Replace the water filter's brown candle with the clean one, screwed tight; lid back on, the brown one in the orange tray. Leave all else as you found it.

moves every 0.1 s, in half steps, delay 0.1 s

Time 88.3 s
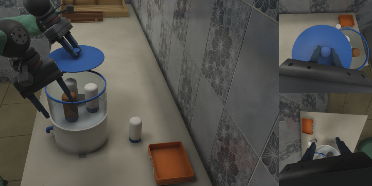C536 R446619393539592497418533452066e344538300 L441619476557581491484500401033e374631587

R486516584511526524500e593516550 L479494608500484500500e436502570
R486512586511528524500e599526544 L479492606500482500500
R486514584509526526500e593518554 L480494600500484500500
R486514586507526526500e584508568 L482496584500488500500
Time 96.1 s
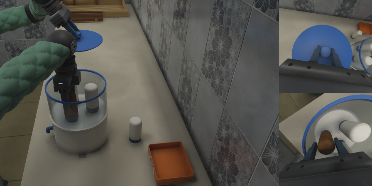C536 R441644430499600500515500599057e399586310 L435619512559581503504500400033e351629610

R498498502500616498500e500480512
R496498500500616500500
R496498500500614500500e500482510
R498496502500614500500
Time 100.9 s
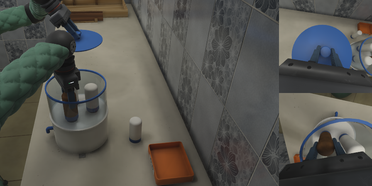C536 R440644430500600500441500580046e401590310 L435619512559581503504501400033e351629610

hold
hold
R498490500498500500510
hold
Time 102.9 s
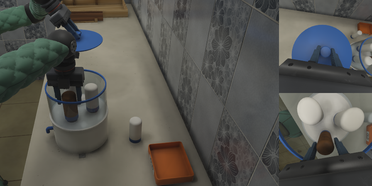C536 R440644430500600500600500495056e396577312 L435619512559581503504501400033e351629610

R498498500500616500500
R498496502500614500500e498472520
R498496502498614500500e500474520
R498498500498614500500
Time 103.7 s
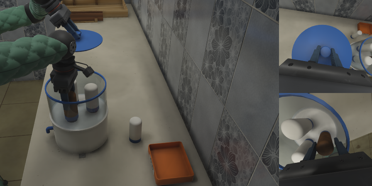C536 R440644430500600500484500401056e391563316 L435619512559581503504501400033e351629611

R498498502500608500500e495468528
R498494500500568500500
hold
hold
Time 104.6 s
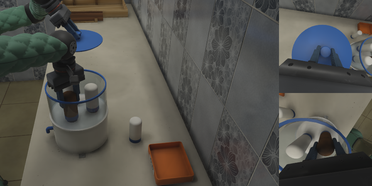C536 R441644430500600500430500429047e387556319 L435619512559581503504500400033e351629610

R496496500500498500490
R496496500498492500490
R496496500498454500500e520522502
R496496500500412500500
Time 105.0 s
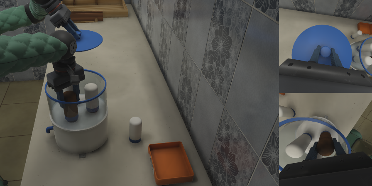C536 R441644430500600500434500425047e387556319 L435619512559581503504500400033e351629610

R496494500500388500500e528544493
R496494500500382500500
R496494500500382500500e526542495
R496492500500384500500e526544495
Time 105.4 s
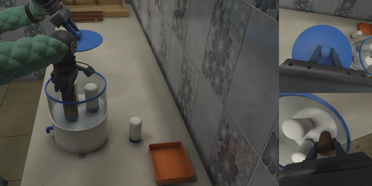C536 R441644430500600500507500400047e391564316 L435619512559581503504500400033e351629611

R496492498500384500500e524542495
R496492498500386500500e522538497
R496490498500382500500e520534498
R496490498500386500500e520534498
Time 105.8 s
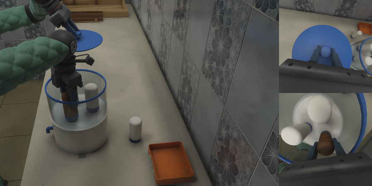C536 R441644430500600500579500438047e394571314 L435619512559581503504500400033e351629611

R496490498500386500500e518532498
R496490496500382500500e518534500
R498490496500384500500e518532500
R498490496500384500500e518532500
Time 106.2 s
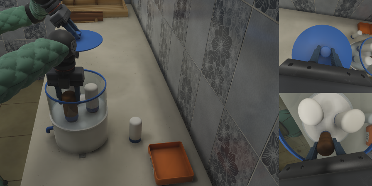C536 R440644431500600500599500517047e396578312 L435619512559581503504500400033e351629610

R498490496500384500500e518532502
R498490496500384500500e514526502
R498490498500382500500e516526504
R500490498500386500500e516528504
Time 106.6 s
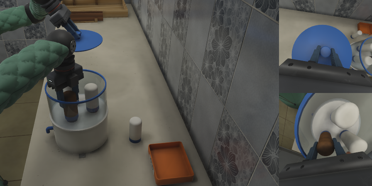C536 R440644430500600500553500585047e398583311 L435619512559581503504500400033e351629611

R500490498500386502500e516528504
R500490498500384502500e514524504
R500490498500384500500e514524506
R500490498500392500500e514524506
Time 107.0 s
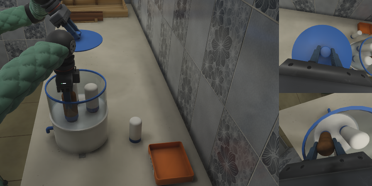C536 R440644430500600500473500596047e400588310 L435619512559581503504501400033e351629610

R500490498500432502500e512516508
R500490500500470500500e510508508
hold
hold
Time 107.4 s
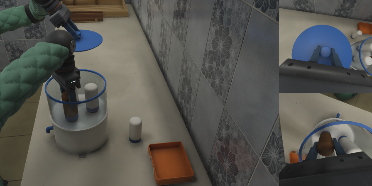C536 R440644430500600500436500577047e401591310 L435619512559581503504501400033e351629610

R500490500500500500510
hold
hold
hold
R496496500500508500500
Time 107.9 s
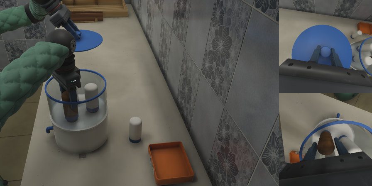C536 R441643430500600500436500577057e401591310 L435619512559581503504501400033e351629610

R496496500500548500500
R498496502500588500500e504488512
R498496502500610500500
R498498502500614500500e502484512
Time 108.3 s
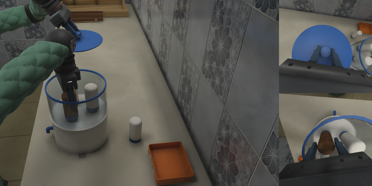C536 R441643430500600500464500593057e400589310 L435619512559581503504501400033e351629610

R498496500500616500500
R496498500500616500500e502484512
R496496500500614500500
R498498502500616500500e502482512
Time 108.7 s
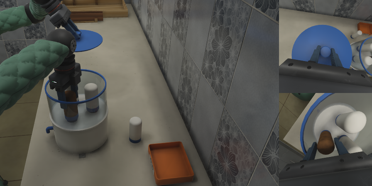C536 R441643430500600500545500589057e398584311 L435619512559581503504501400033e351629610

R498498502500616500500
R498500502500614500500e502482514
R498496502500614500500
R498496500500616500500e500478514
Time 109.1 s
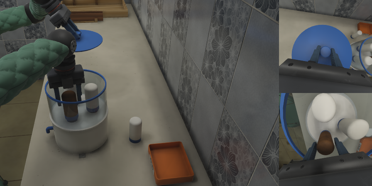C536 R441644430500600500596500526057e397579312 L435619512559581503504501400033e351629610

R498496500500614498500
R496498500500614500500e498476516
R496496500500616500500e498476518
R498498502500616500500
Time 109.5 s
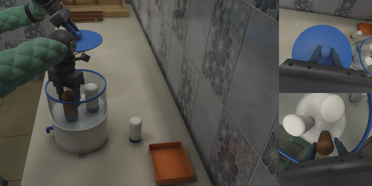C536 R440644430500600500584500446057e394573313 L435619512559581503504501400033e351629610

R498498502498614500500e497470522
R498496500500612500500
R498496500500614500500e495470522
R498496500500616498500e495466524
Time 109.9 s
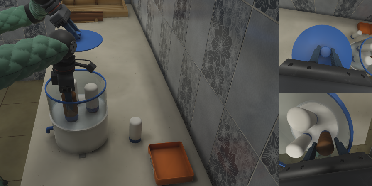C536 R441644430499600500516500401057e391566315 L435619512559581503504500400033e351629610

R496498500498616500500e495466528
R496498502500608500500
R498496502500568500500
hold
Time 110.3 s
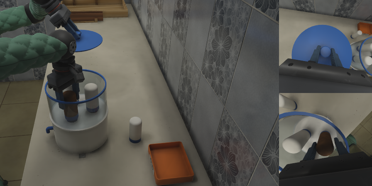C536 R440644430500600500439500421057e388558319 L435619512559581503504501400033e351629610

hold
R498498500500500500460
R498498500500500500460e516510508
R498498500500500500460
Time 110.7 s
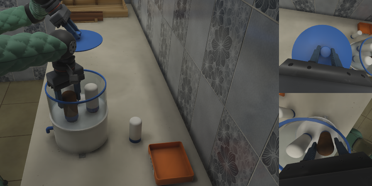C536 R441644430500600500430500429057e387556319 L435619512559581503504500400033e351629610

hold
R496498500500500500490
R496498500500498500490
R496496500500492500490
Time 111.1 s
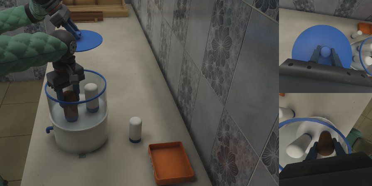C536 R441644430500600500430500429047e388557319 L435619512559581503504500400033e351629610

R496496500500454500500
R496496500500412500500e526538495
R496494500500388500500
R496494500500384500500e528546493
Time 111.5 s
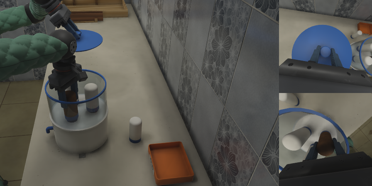C536 R441644430499600500465500406047e389560318 L435619512559581503504500400033e351629610

R496494500500382500500
R496492500500386500500e524542495
R496492498500386500500e524542497
R496492498500384500500e522538497
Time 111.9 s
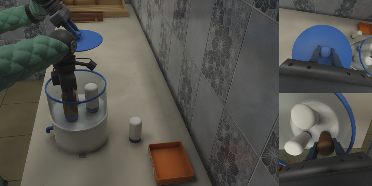C536 R441644430500600500546500411047e393568315 L435619512559581503504500400033e351629611

R496490498500382500500e520534498
R496490498500386500500e520534500
R496490498500384500500e520534500
R496490498500384500500e518532500
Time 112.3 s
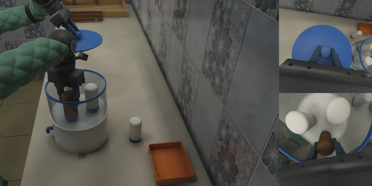C536 R441644430500600500597500475047e395575313 L435619512559581503504500400033e351629611

R498490498500384500500e518530502
R498490498500384500500e518530502
R498490498500386500500e516528502
R498490498500382500500e516528504
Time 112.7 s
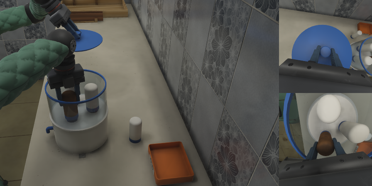C536 R440644430500600500584500555047e398581311 L435619512559581503504500400033e351629610

R498490498500382502500e516528504
R498490498500386502500e516526504
R498490498500386502500e516524506
R498490498500384502500e516524506
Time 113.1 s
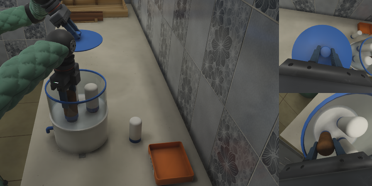C536 R440644430500600500515500599047e399586310 L435619512559581503504500400033e351629610

R498490498500382500500e516526508
R498490498500392500500e514522508
R498492500500432500500e514516512
R498496500498474500500
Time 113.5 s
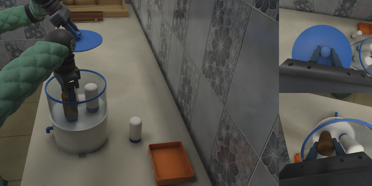C536 R440643430500600501440500580047e400590310 L435619512559581503504501400033e351629610

R498496502
hold
R498492500
R498474500500502500500e500480510
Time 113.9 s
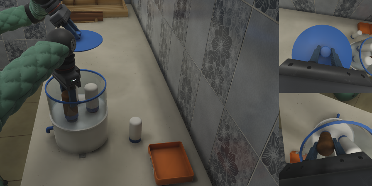C536 R440643430500600500436500577047e401591310 L435619512559581503504501400033e351629610

R498452500500506500500e490450514
R498424502500510500500e477416521
R496408504500510500500e467400525
R496398504498512498500e471416525
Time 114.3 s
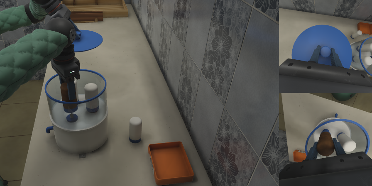C536 R441633430499600500440499580047e397581311 L435619512559581503504501400033e351629610

R500396500498512498500e483446522
R520412494500514500500
R546426487500514500500
R573456478500514500500
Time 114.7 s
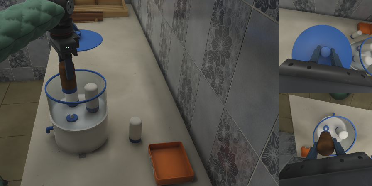C536 R444613429500600500448500586047e391567314 L435619512559581503504500400033e351629610

R589482474500514500500e523508525
R599496472500514498500e531516527
R601502472500514498500e533516531
R599510472500514498500e533516533
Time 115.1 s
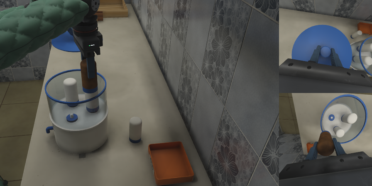C536 R463610424500600500457500590047e394567317 L435619512559581503504501400033e351629610

R595522472500514498500e535520535
R591536474500514498500e537524535
R587548476500514498500e539528535
R581562476498514500500e541534535
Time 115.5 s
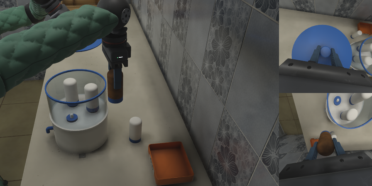C536 R483616418500600500467500594047e399570322 L435619512559581503504501400033e351629610

R573570478498514500500e541538535
R566576482500514498500e539540533
R562578484500512498500e539542533
R562578484500512498500e539544535
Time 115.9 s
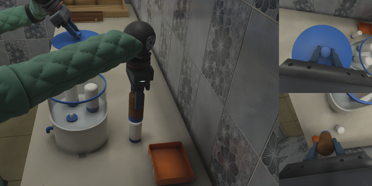C536 R499631413499600500477500597047e405576326 L435619512559581503504501400033e351629610

R562578484500512498500e541546539
R564582482500514498500e543550543
R564582482500514498500e545552547
R560578483500512500500
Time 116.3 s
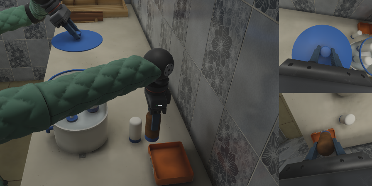C536 R513649409500600500486500599047e411584331 L435619512559581503504501400033e351629611

R556572483500512498500e539534557
R546558487498510498500e533518561
R532540491498508498500e527510557
R516518498e519510542
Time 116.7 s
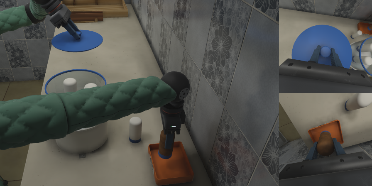C536 R525663406500600500494500600047e416589338 L435619512559581503504501400033e351629611

hold
hold
hold
hold
hold
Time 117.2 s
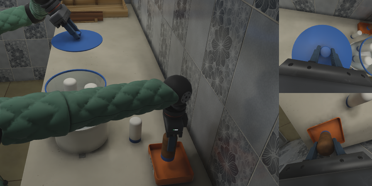C536 R526665405500600500495500600047e417589341 L435619512559581503504501400033e351629611

hold
R496494504
hold
hold
hold
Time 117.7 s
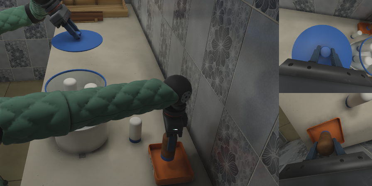C536 R526665406500600499495501600047e417589341 L435619512559581503504501400033e351629611

R496516502e513516522
R496534502502500500500e515516526
R498544502e517516530
R498538500e517516530
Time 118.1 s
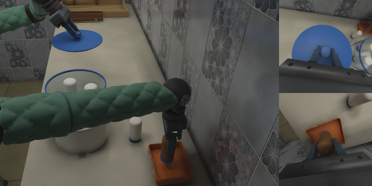C536 R526669406500600500495500600047e418589342 L435619512559581503504501400033e351629611

R496530500e515512530
R496524500e515516528
Re513516524
R496500500
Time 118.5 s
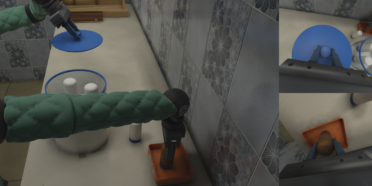C536 R526677406500600500495500600047e418588344 L435619512559581503504501400033e351629611

R498498500
hold
R498500500500500500529
hold
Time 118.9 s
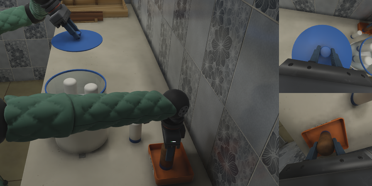C536 R526677406500600500495500600047e419588345 L435619512559581503504501400033e351629610

hold
hold
R496490502
R496474502500506500500
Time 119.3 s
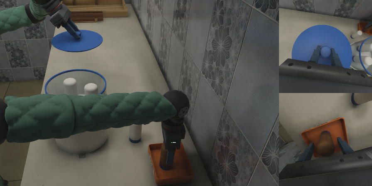C536 R526678406500600500495500600076e419589344 L435619512559581503504501400033e351629610

R498454502500514500500
R498432500500522500500
R494420504500526500500
R480426520500532500500
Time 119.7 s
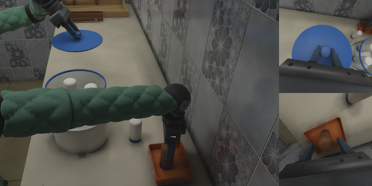C536 R526670406500600501504499600076e417585345 L435619512559581503504501400033e351629610

R461448539498534500500
R447472559498534500500e500482520
R436488570500534500500e504494516
R432496574500534500500e506500516
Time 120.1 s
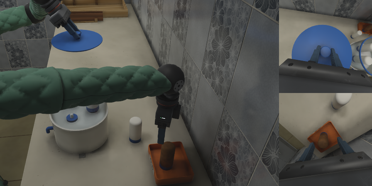C536 R520659413500600500527500596076e414576346 L435619512559581503504501400033e351629611

R432496572500532500500e508504516
R432496572502532500500e510506516
R436496568502532500500e512512516
R449496555500526502500e514516518
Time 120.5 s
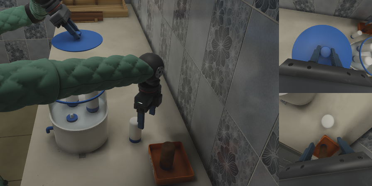C536 R506659429501600500550500587076e413573346 L435619512559581503504500400033e351629610

R463498539500516502500e516518518
R479498522500508500500e514516516
hold
hold
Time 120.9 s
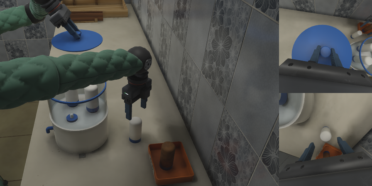C536 R498659438500600500561500579076e413574347 L435619512559581503504500400033e351629610

hold
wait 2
R498496498
hold
R498496498
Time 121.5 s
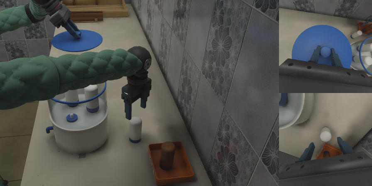C536 R498659438500600500561500579076e413574346 L435619512559581503504500400033e351629611

hold
hold
R498512502500500500496
R498528504502500500491
R498542504
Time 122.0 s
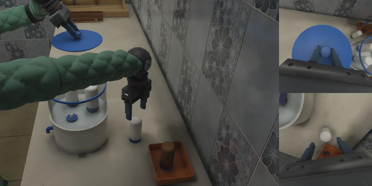C536 R498661438500600500561500579067e413574346 L435619512559581503504500400033e351629611

R498548502500500500496
R496550502e522538517
R496548500500500500497
R498544500
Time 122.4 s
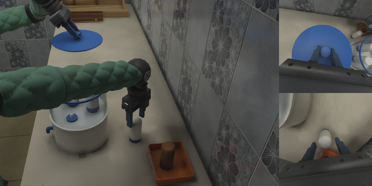C536 R498672438500600500561500579060e416578347 L435619512559581503504500400033e351629610

R498534500
R496518500
hold
R498496500
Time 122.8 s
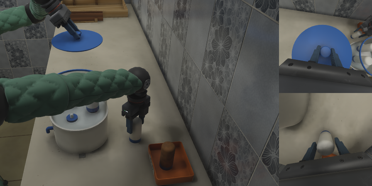C536 R498678438500600501561500579060e417582348 L435619512559581503504500400033e351629610

R498496500500500500460
R498496500500500500460
R498496500500500500460
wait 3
R498496500500500500460
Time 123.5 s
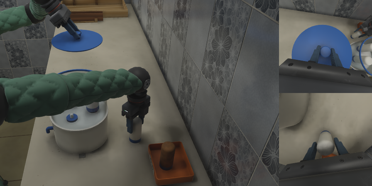C536 R498678438500600501561500579047e417582348 L435619512559581503504500400033e351629610

R498496500500500500490
R498496500500500500490
R498496500500500498490
hold
R498498500500500500500
